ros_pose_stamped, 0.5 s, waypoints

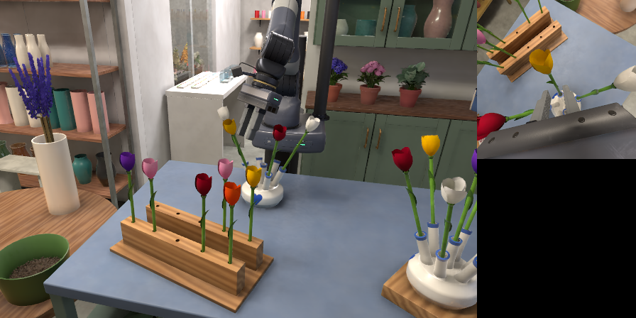R 564 -57 223, 28 -28 -92, -65 -76 3, 27. Base. Camera 1380 83 516, -90 -18 -41, -20 98 2
pose: {position: {x: 0.5636, y: -0.0569, z: 0.2232}, orientation: {x: 0.919, y: -0.338, z: 0.186, w: 0.084}}
gripper: {position: 0.0269}
base: {forward: 0.0000, left: 0.0000, turn_left: 0.000}

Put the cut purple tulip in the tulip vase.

pose: {position: {x: 0.5579, y: -0.1295, z: 0.2832}, orientation: {x: 0.918, y: -0.339, z: 0.188, w: 0.082}}
base: {forward: -0.0002, left: 0.0001, turn_left: 0.000}
